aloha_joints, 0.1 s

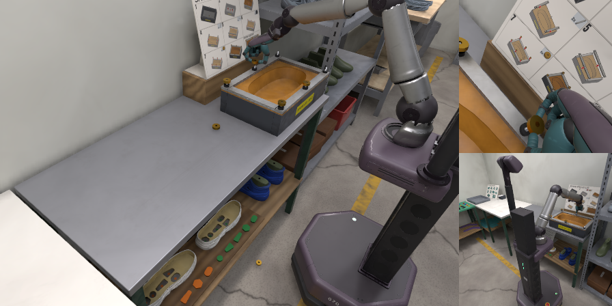R joints 6 36 -5 76 31 37 -45, 692 -38 957, 0 0 -100, 96 27 0, 14, tips 17 26 106, 18 66 108, 7 45 65, -10 42 57, -22 41 52. Torso joints 601. Base. Camera 66 1066 1509, 42 -64 -64, -81 -59 7
[0.097, 0.637, -0.095, 1.326, 0.540, 0.644, -0.779, 0.15, 0.017, 0.026, 0.106, 0.018, 0.066, 0.108, 0.007, 0.045, 0.065, -0.010, 0.042, 0.057, -0.022, 0.041, 0.052, 0.601, 0.000, 0.000, 0.000]

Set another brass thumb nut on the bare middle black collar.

[0.099, 0.638, -0.091, 1.335, 0.544, 0.633, -0.786, 0.00, 0.017, 0.028, 0.105, 0.018, 0.062, 0.106, 0.007, 0.044, 0.065, -0.010, 0.043, 0.057, -0.021, 0.041, 0.052, 0.601, 0.000, 0.000, 0.000]
